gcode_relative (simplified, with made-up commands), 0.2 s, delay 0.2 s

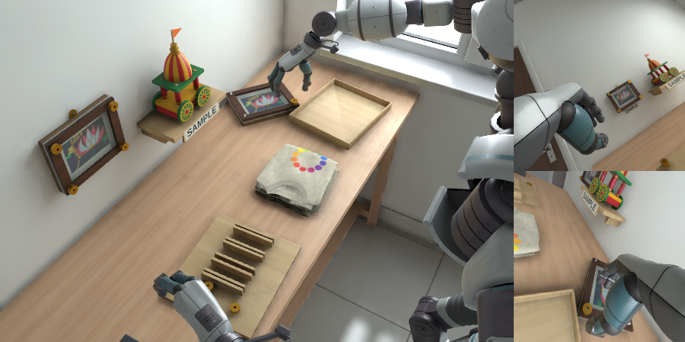R 779 -453 95, -1 0 -100, 73 69 0, 78, tips 21 9 153, 34 108 155, 9 107 154. L 534 472 247, 75 -15 -64, -63 13 -77, 24, tips 21 -35 153, 30 -80 155, 6 -80 155. Base. Camera 115 820 1112, 38 -60 -71, -85 -53 -1

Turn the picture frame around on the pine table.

T1 G91 G1 X6.7 Y2.7 Z0.2 A0.0 B0.2 C-8.0 S111.6
T1 M100 (thumb) -0.8 -7.2 0.0
T1 M100 (index) 0.1 7.1 0.0
T1 M100 (middle) 0.0 7.9 0.0
T2 G91 G1 X0.0 Y0.0 Z0.0 A0.0 B0.0 C0.0 S24.3
